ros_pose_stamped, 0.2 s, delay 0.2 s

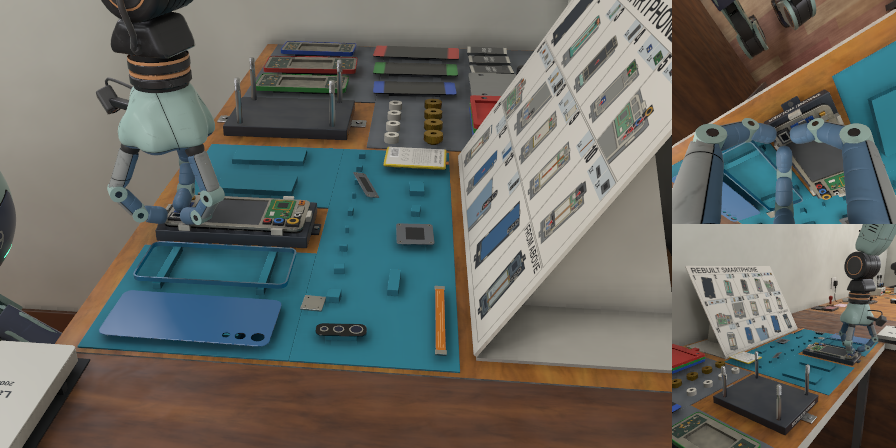R 303 -70 18, 0 0 -100, 87 50 0, 18, tips 0 -18 133, 15 8 132, -14 9 132. Base. Camera 559 -768 399, -11 87 -47, 99 12 0
pose: {position: {x: 0.3033, y: -0.0699, z: 0.0184}, orientation: {x: 0.501, y: 0.866, z: 0.001, w: 0.001}}
gripper: {position: 0.0181}
thumb: {thumb_x: 0.0000, thumb_y: -0.0180, thumb_z: 0.1330}
index: {index_x: 0.0147, index_y: 0.0076, index_z: 0.1324}
middle: {middle_x: -0.0142, middle_y: 0.0085, middle_z: 0.1323}
base: {forward: 0.0000, left: 0.0000, turn_left: 0.000}

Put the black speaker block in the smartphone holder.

pose: {position: {x: 0.3032, y: -0.0698, z: 0.0257}, orientation: {x: 0.501, y: 0.866, z: 0.001, w: 0.001}}
gripper: {position: 0.0189}
thumb: {thumb_x: 0.0000, thumb_y: -0.0176, thumb_z: 0.1329}
index: {index_x: 0.0148, index_y: 0.0090, index_z: 0.1324}
middle: {middle_x: -0.0153, middle_y: 0.0091, middle_z: 0.1323}
base: {forward: 0.0001, left: 0.0000, turn_left: 0.000}
